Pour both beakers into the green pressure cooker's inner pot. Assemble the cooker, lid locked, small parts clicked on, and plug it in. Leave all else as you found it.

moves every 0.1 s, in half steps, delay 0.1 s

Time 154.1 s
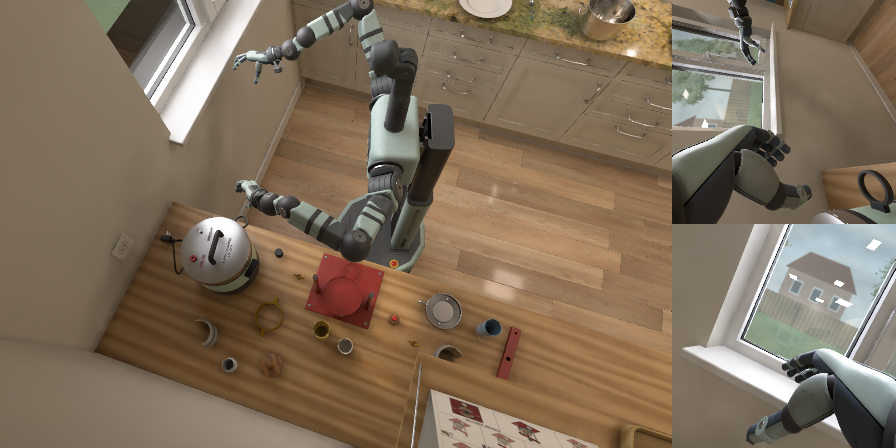C568 R415800522445577469418455535076t513495604i518584605m504584605r489584602e523758562 L424811399446584497532517407044t513490604i518433605m503433605r490432602e517771342

Rt500499500i498502500m500482496r500490500
Rt500497499i497504499m500465484r501470493
Rt500495499i496505499m501459466r502452470
Ri497503499m501470462r502460457
Rm501487472r502479464
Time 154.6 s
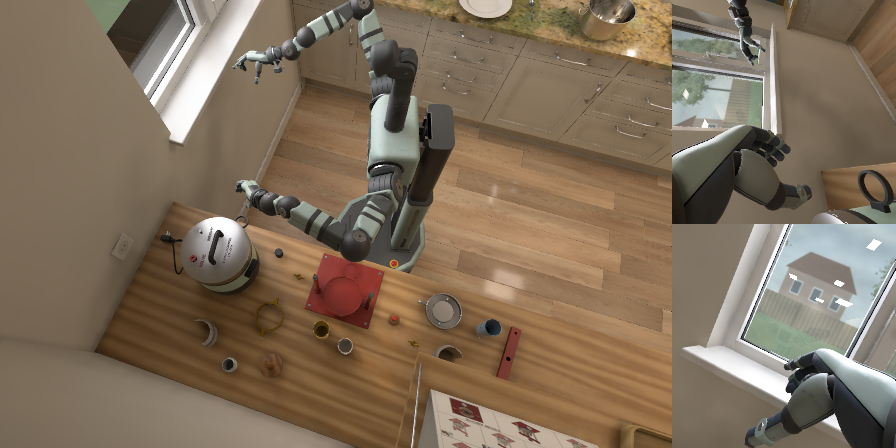C568 R415800522445577469418455535064t512492604i515587605m504550590r490554595e523758562 L424811399446584497532517407044t513490604i518433605m503433605r490432602e517771342

hold
Rr501499494
Rr500500496
B500500502
B501500507
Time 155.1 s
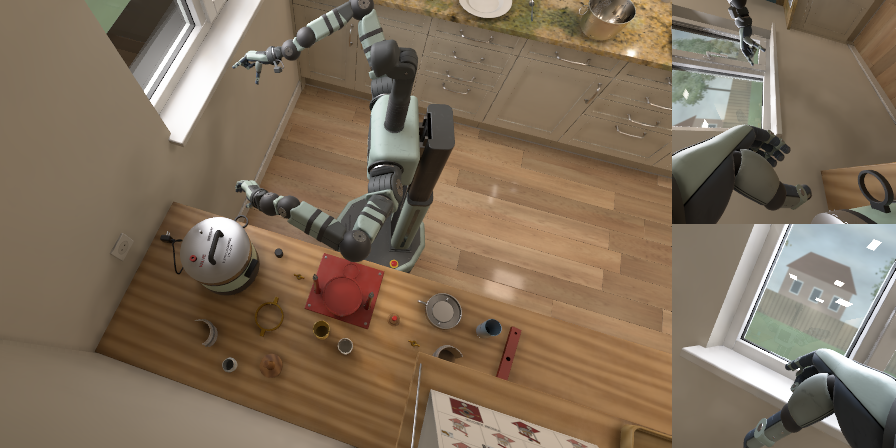C568 R415800522445577469418455535061t513489603i513588604m505537563r492533557e523758562 L424811399446584497532517407044t513490604i518433605m503433605r490432602e517771342

B501501515
B502502523
B503502529
L503498497 B503502536
B504503543
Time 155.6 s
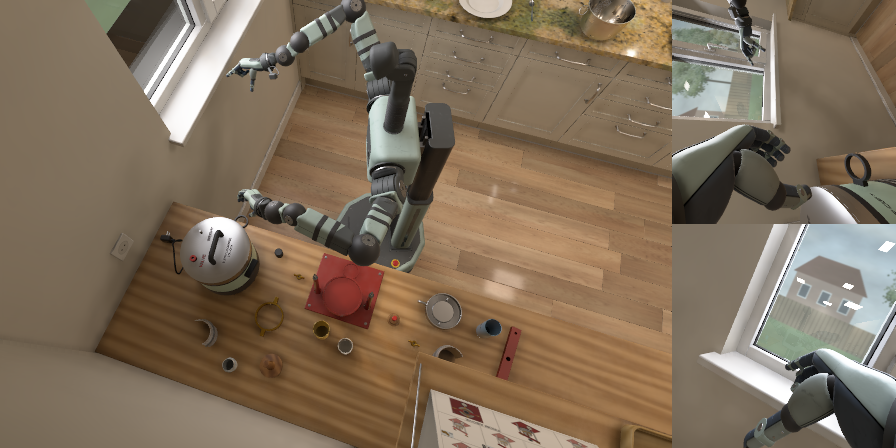C568 R410800511447577465415455529061t513489603i513588604m505537563r492533556e516758559 L428811389446584493539517409044t513490604i518433605m503433605r490432602e523771339

B504504549
B505504555
B505504560
B506505566
B506505570
